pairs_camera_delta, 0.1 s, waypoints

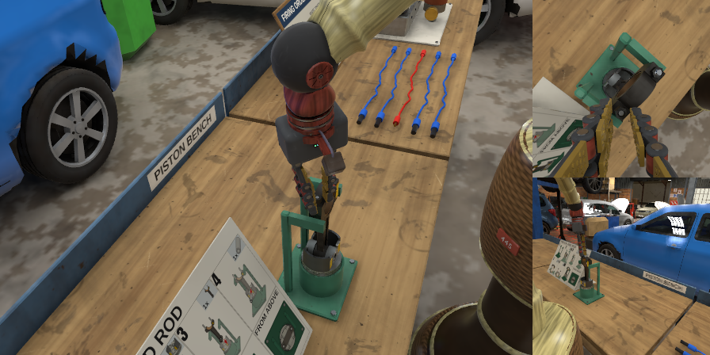R 86 29 762, 14 62 77, 93 -35 11, 21. Base. Camera 814, -5 -76 -65

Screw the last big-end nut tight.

position x=+2 y=-3 z=+0 rotation rx=-6.0 ry=-25.0 rz=-31.3 | base forward=-1 left=+0 turn_left=+0.0
